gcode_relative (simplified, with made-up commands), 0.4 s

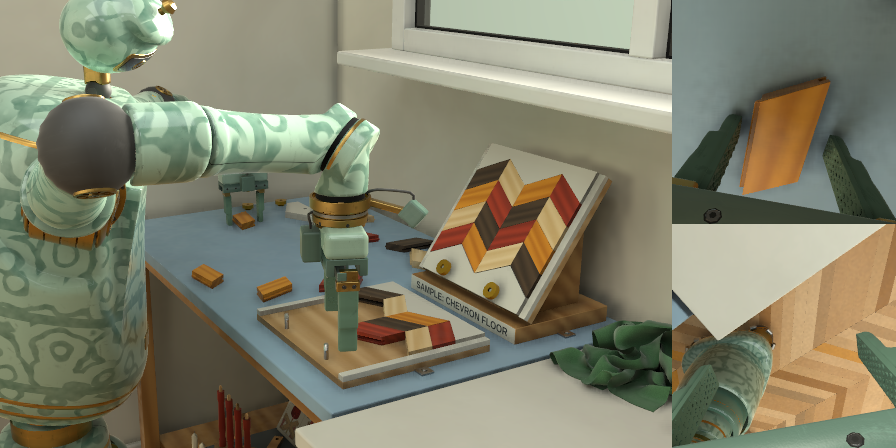R 416 -382 216, 0 0 -100, 0 -100 0, 110. L 342 751 14, 1 -1 -100, 97 25 1, 66. Base. Camera 280 -1358 628, 13 95 -29, 99 -13 0

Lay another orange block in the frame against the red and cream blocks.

T2 G91 G1 X0.4 Y-0.1 Z0.2 A0.0 B0.0 C0.0 S29.7
